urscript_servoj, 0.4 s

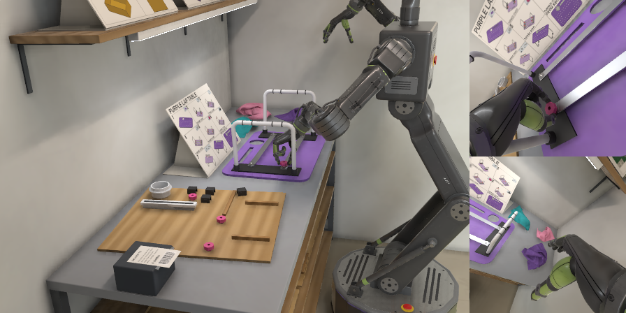R joints 52 79 -7 129 -94 103 -139, 353 -345 410, -1 0 -100, 100 -1 -1, 96, tips 15 -12 123, 21 106 124, 4 106 125, -13 107 122, -28 104 102. L joints 39 54 -74 121 14 -80 76, 408 234 43, -2 14 -99, -99 -12 0, 13, tips 15 -27 124, 16 -65 125, 6 -45 70, -10 -41 62, -21 -40 56. Torso joints 464. Base. Camera -176 1846 742, 41 -84 -36, -91 -42 -5
servoj([0.9038, 1.3735, -0.1294, 2.2502, -1.6367, 1.8018, -2.4269]) # right
rq_move(0) # right
set_thumb([0.015, -0.012, 0.123]) # right
set_index([0.021, 0.106, 0.124]) # right
set_middle([0.004, 0.106, 0.125]) # right
set_ring([-0.013, 0.107, 0.122]) # right
set_little([-0.028, 0.104, 0.102]) # right
servoj([0.6820, 0.9463, -1.2909, 2.1176, 0.2398, -1.3910, 1.3216]) # left
rq_move(221) # left
set_thumb([0.015, -0.027, 0.124]) # left
set_index([0.016, -0.065, 0.125]) # left
set_middle([0.006, -0.045, 0.070]) # left
set_ring([-0.010, -0.041, 0.062]) # left
set_little([-0.021, -0.040, 0.056]) # left
set_torso([0.464])
set_base([0.000, 0.000, 0.0000])

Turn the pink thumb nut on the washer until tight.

servoj([0.9040, 1.3737, -0.1288, 2.2510, -1.6362, 1.8019, -2.4264]) # right
rq_move(255) # left
set_thumb([0.010, -0.042, 0.121]) # left
set_index([0.021, -0.050, 0.122]) # left
set_ring([-0.010, -0.041, 0.061]) # left
set_little([-0.021, -0.041, 0.056]) # left
set_base([0.000, 0.000, -0.0001])
